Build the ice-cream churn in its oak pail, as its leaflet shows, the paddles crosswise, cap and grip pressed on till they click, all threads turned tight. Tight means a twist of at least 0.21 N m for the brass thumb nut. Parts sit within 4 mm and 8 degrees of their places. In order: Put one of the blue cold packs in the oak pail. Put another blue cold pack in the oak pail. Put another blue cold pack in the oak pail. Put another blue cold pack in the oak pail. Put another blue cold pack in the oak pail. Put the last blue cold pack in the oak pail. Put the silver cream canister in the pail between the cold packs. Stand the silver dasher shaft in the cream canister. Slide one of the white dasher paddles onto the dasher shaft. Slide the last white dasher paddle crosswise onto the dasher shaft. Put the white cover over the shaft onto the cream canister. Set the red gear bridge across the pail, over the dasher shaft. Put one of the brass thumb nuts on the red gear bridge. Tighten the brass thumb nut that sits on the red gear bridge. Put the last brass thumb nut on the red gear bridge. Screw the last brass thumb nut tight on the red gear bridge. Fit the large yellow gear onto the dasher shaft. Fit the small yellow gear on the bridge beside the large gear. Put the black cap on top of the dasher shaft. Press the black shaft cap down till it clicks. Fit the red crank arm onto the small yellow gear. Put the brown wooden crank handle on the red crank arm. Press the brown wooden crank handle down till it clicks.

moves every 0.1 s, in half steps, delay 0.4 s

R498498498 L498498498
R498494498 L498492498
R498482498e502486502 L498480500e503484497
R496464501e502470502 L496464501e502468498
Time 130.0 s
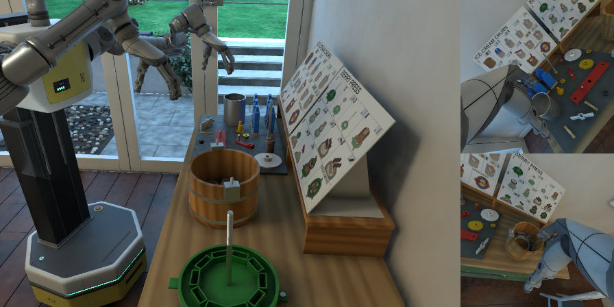C530 R455580472500600500594500465104t509490633i525612635m507613635r489613631e380560417 L491600599500600500406500534104t509510633i525388635m507387635r489387631e431593677

R496450501e502456502 L496450501e503456497
R496448501e502454502 L496448499e505454495
R498448498e502456502 L498448498e505454495
R498452498e502456502 L498450498e503456495
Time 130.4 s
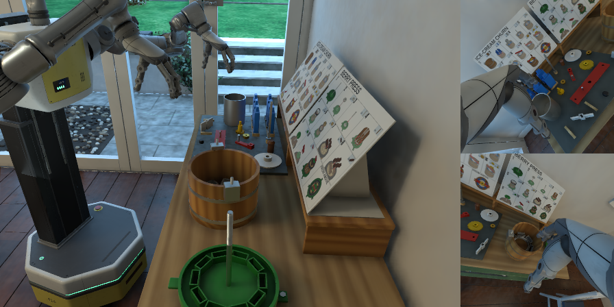C530 R455577472500600500594500465104t509490633i525612635m507613635r489613631e380559417 L491597599500600500406500534104t509510633i525388635m507387635r489387631e432591677

R496456499e500456500 L498454498e503456497
R496460499e500460500 L496458499e502460498
R496460499e502462500 L496460501e502462498
R498468498e502468500 L496468501e500468498
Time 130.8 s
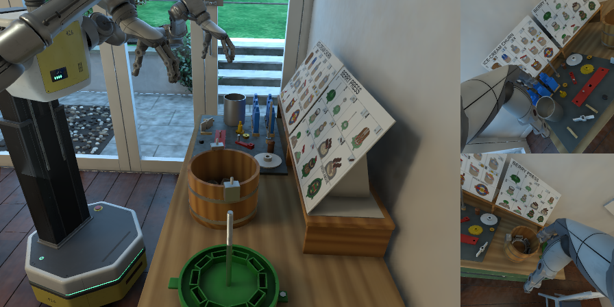C530 R455566472500600500594500465104t509490633i525612635m507613635r489613631e381549417 L491586599500600500406500534104t509510633i525388635m507387635r489387631e432581677

R498480498e502482500 L498482500e500482498
R498494500 L498494498
hold
hold
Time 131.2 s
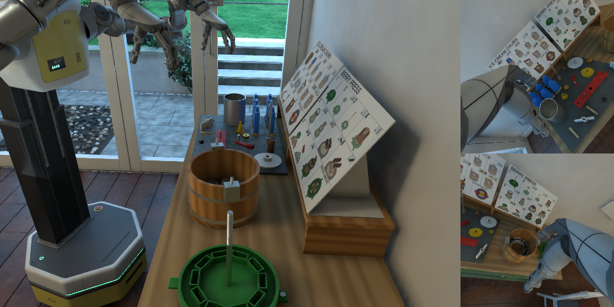C530 R455558472500600500594500465104t509490633i525612635m507613635r489613631e380540417 L491578599500600500406500534104t509510633i525388635m507387635r489387631e432572677

hold
hold
B503498502
B510493505
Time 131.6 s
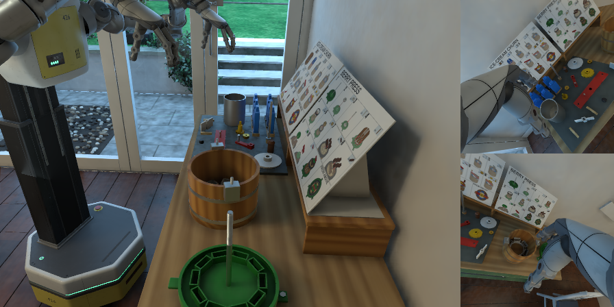C530 R455557472500600500594500465104t509490633i525612635m507613635r489613631e380537417 L491577599500600500406500534104t509510633i525388635m507387635r489387631e431570677

B520486509
B529480513
B536475516
B543471519
B548467522
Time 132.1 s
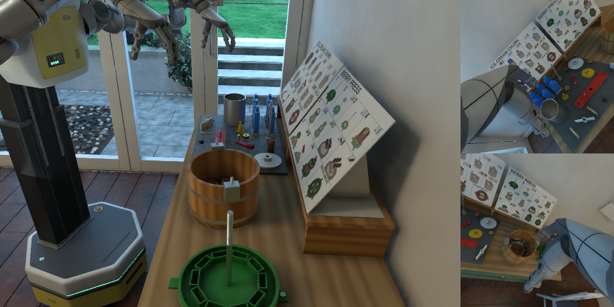C530 R456556472500600500594500466104t509490633i525612635m507613635r489613631e382537416 L491577599500600500406500534104t509510633i525388635m507387635r489387631e432570676

B552465524
B553464524
B554463524
B553464524
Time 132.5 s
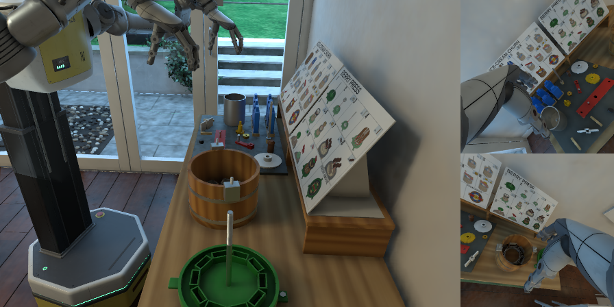C530 R471557462500600500595500470104t509490633i525612635m507613635r489613631e399537404 L500577591500600500405500530104t509510633i525388635m507387635r489387631e437570666

B551466523
B546469521
B540472519
B533477515
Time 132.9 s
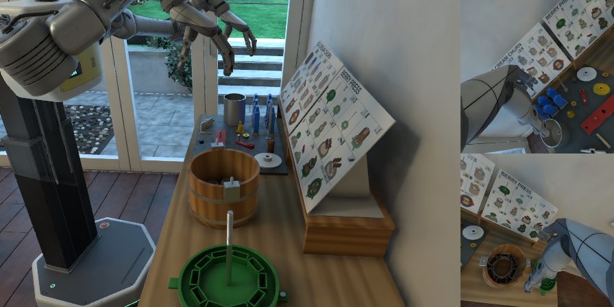C530 R493557452500600500597500477104t509490633i525612635m507613635r489613631e425537388 L513577582500600500403500523104t509510633i525388635m507387635r489387631e445570652

B525483511
B517489507
B508495504
hold
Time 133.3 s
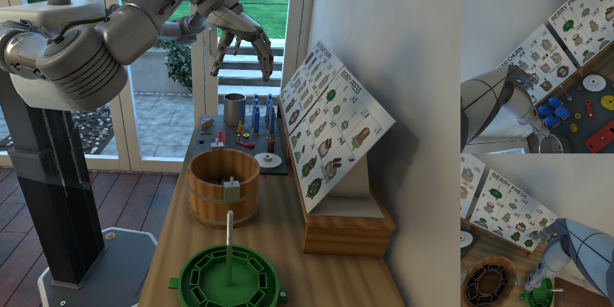C530 R512557443500600500598500482104t509490633i525612635m507613635r489613631e450537375 L525577575499600500402499517104t509510633i525388635m507387635r489387631e452570640

hold
hold
hold
hold
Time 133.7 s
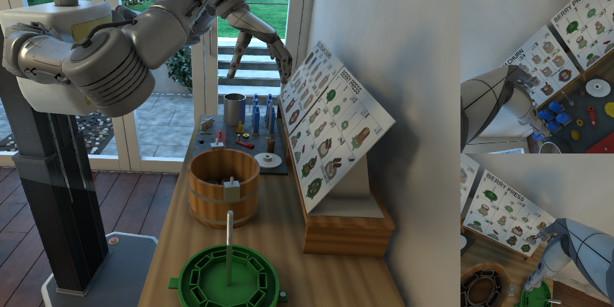C530 R522557439500600500599500485104t509490633i525612635m507613635r489613631e460537371 L531577571500600500401500514104t509510633i525388635m507387635r489387631e456570636

hold
R496498498
hold
hold
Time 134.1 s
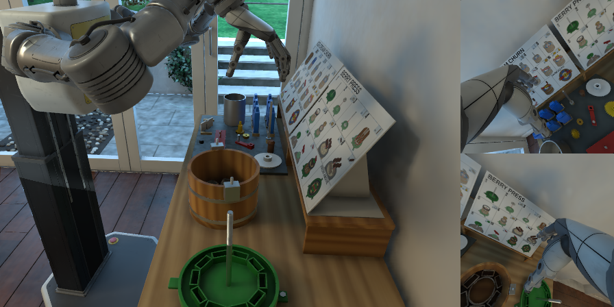C530 R521557441500600500599500485104t509490633i525612635m507613635r489613631e460537371 L530577572500600500401500514104t509510633i525388635m507387635r489387631e456570636

hold
E501506
E505523
E510543
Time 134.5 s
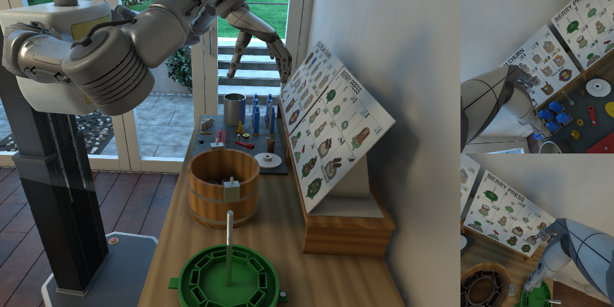C530 R522557440500600500599500485104t509490633i525612635m507613635r489613631e460537371 L531577572500600500401500514104t509510633i525388635m507387635r489387631e456570636

E512550
E509539
hold
hold
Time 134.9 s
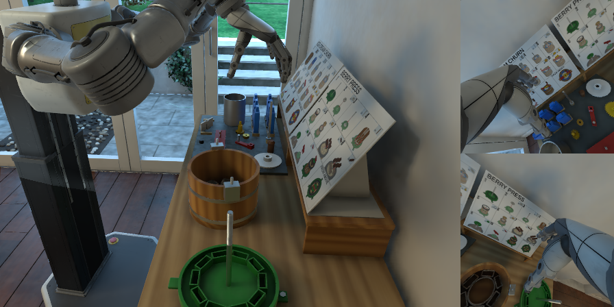C530 R522557440500600500599500485104t509490633i525612635m507613635r489613631e460537371 L531577572500600500401500514104t509510633i525388635m507387635r489387631e456570636

hold
hold
hold
hold
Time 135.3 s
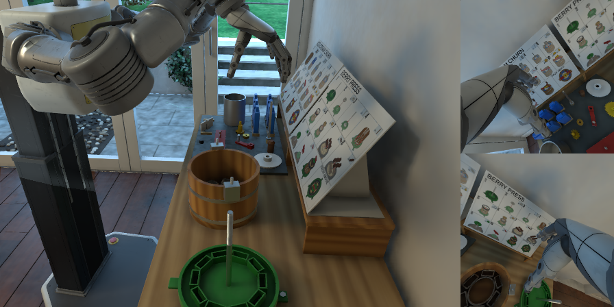C530 R522557440500600500599500485104t509490633i525612635m507613635r489613631e460537371 L531577572500600500401500514104t509510633i525388635m507387635r489387631e456570636

hold
Li499500500m500507500r500502500
Li496500500m499528494r499521500
Li493500500m499554474r499555485
Li493500500m500556451r500563458
Lm501535457r501545444
Lm501512476r502517456
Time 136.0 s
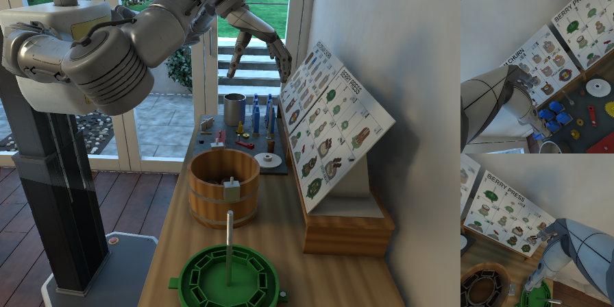C530 R522557440500600500599500485104t509490633i525612635m507613635r489613631e460537371 L531577572500600500401500514104t509510633i524387635m506391635r489388631e456570636

Lm501503492
Lm500501494
Lr500500498
hold
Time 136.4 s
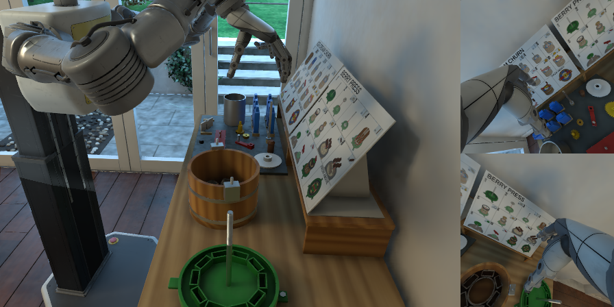C530 R522557440500600500599500485104t509490633i525612635m507613635r489613631e460537371 L531577572500600500401500514074t509510633i517388634m506452588r488456584e456570636

hold
hold
hold
hold
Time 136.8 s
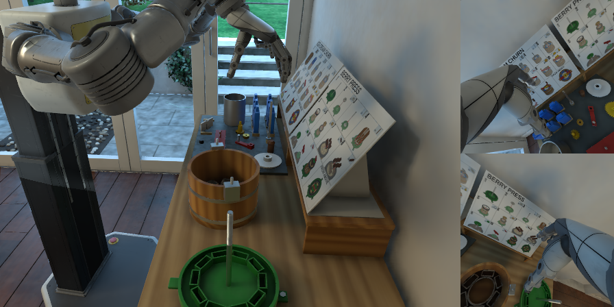C530 R522557440500600500599500485104t509490633i525612635m507613635r489613631e460537371 L531577572500600500401500514073t509510633i517388634m507453581r489457572e456570636

R496500500
R494502504504500500500
R492504514512498502500
R487508524522498507500
R483510534530498509500e498524496
R479508541538498513500e496528494
R473506549546500515500e496536494
R466498557555502520500e494542494
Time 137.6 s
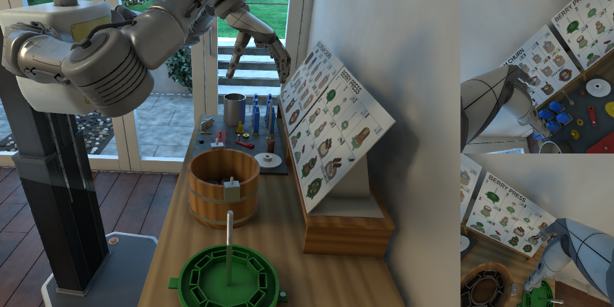C530 R521558442499600503599501486104t509490633i525612635m507613635r489613631e460538371 L531577572500600500401500514073t509510633i517388634m506453581r489457572e456570636

R460488561563502524500e490548492
R458474559571506530500e488558492
R460456555581510536500e484564492
R463436545589512545500e480570491
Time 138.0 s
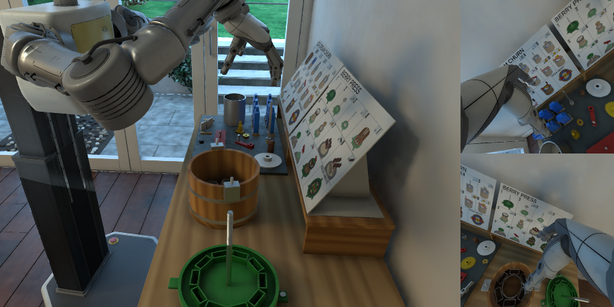C530 R517560452490595529598513489104t509490633i525612635m507613635r489613631e459544370 L531577572500600500401500514073t509510633i517388634m506453581r489457572e456570636

R469416527594514553500e474574489
R482400503600518561500e468574487
R497388474606520569500e462580489
R514384442608520581500e460582493
